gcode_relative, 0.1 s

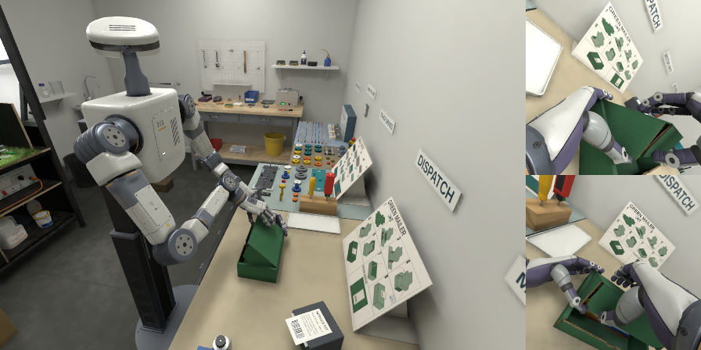R 448 63 136, 20 1 -98, 98 1 20, 65, tips 17 7 125, 21 87 125, 4 87 125, -12 88 121, -27 88 109. L 483 94 83, 1 -100 -4, -100 -1 5, 96, tips 14 16 121, 21 -106 124, 3 -111 124, -13 -115 117, -28 -116 94. Base. Camera 592 -765 812, -15 87 -47, 98 17 1

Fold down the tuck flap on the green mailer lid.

T1 G91 G1 X0.1 Y0.4 Z0.2 A0.0 B0.3 C0.1 S61.6
T2 G91 G1 X1.0 Y1.0 Z0.1 A-0.1 B-0.1 C-0.6 S96.0
T2 M100 (middle) -0.7 -2.2 -0.7
